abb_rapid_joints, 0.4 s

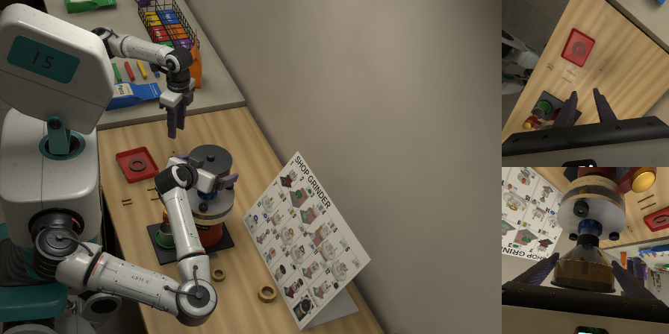R joints 77 27 -73 127 -137 66 -129, 450 94 277, 54 65 -53, -77 64 0, 128. L joints 92 69 -75 118 -81 105 -168, 378 318 227, 0 0 -100, 61 79 0, 40. Torso joints 311. Base. Camera 171 -1042 1434, 23 68 -70, 97 -21 12
T_ROB_R: MoveAbsJ [76.7,26.8,-73.3,126.7,-136.7,65.7,-128.7], vmax, fine, tool0;
T_ROB_R: g_MoveTo 128.0;
T_ROB_L: MoveAbsJ [92.1,69.4,-74.5,117.9,-81.0,105.2,-167.9], vmax, fine, tool0;
T_ROB_L: g_MoveTo 39.6;
Set_torso [310.5];
Set_base [0.0,0.0,0.0];

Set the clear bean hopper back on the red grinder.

T_ROB_R: MoveAbsJ [84.3,25.5,-68.1,124.8,-126.5,69.3,-129.9], vmax, fine, tool0;
